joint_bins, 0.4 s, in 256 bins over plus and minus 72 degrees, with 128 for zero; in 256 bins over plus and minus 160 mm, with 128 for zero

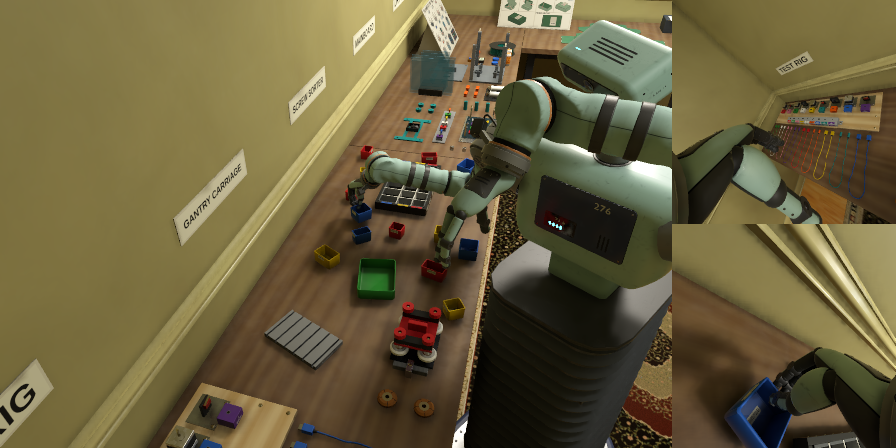R joints -28 22 58 106 43 -91 71, 59 -694 47, 0 0 -100, -6 -100 0, 0, tips 13 34 104, 20 46 105, 6 44 105. L joints 140 43 -91 88 131 -97 103, 468 -10 514, 0 1 -100, -100 0 0, 81, tips 13 10 103, 18 -89 104, 3 -90 105. Torso joints 267. Base. Camera 974 327 985, -51 -63 -59, -76 65 -4

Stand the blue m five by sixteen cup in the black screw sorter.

125 131 138 135 140 107 142 2 128 128 128 128 128 128 128 128 128 128 128 128 128 128 128 128 255 128 128 128 128 128 128 128 128 128 128 128 128 128
